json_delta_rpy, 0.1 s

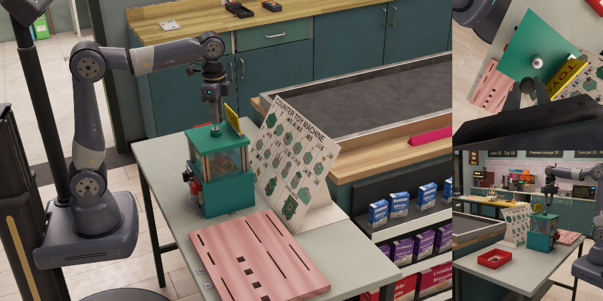R 469 37 1105, 0 0 -100, 42 91 0, 28. Base. Camera 376 -1390 1805, 7 87 -50, 99 -12 -7

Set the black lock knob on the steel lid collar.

{"arm": {"position": {"x": -1.6, "y": 10.2, "z": -2.8}, "rotation": {"roll": 0.1, "pitch": 0.0, "yaw": 0.8}, "grip": 0.01}}
